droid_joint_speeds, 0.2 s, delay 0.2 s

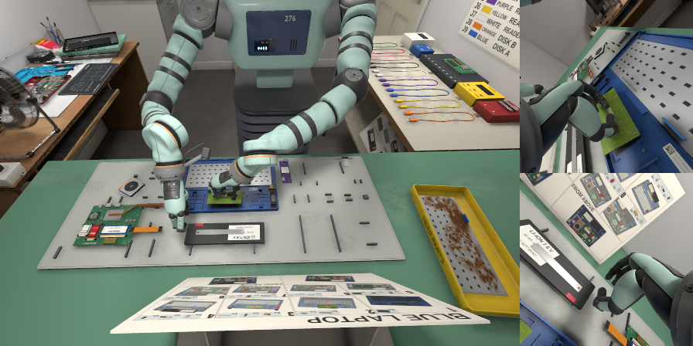R joints 44 34 -19 88 57 -91 52, 614 -239 79, 0 0 -100, 100 6 0, 10, tips 14 24 90, 14 56 92, 5 37 62. L joints 81 6 -76 50 114 -52 -27, 504 -165 25, -1 -4 -100, -4 100 -4, 6, tips 14 -25 90, 16 -51 92, 5 -38 54. Torso joints 241. Base. Camera 928 -59 581, -68 -1 -73, 1 100 -1

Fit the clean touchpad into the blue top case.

[0.00, 0.00, 0.00, 0.00, 0.00, 0.00, 0.00, 0.88, 0.000, 0.000, 0.000, 0.000, 0.000, 0.000, 0.000, 0.000, 0.000, 0.00, 0.00, 0.00, 0.00, 0.00, 0.00, 0.00, 1.00, 0.000, 0.000, 0.000, 0.000, 0.000, 0.000, 0.000, 0.000, 0.000, 0.000, 0.000, 0.000, 0.00]
